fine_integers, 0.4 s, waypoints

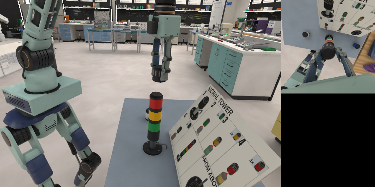R 562 112 342, -1 0 -100, 82 -57 0, 48. Base. Camera 772 -422 524, -42 80 -43, 88 48 3
56205,11176,34172,-27843,-14491,67,4846,0,0,0

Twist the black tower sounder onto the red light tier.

56962,11099,33967,-27854,-14528,-114,3770,-51,-2,0
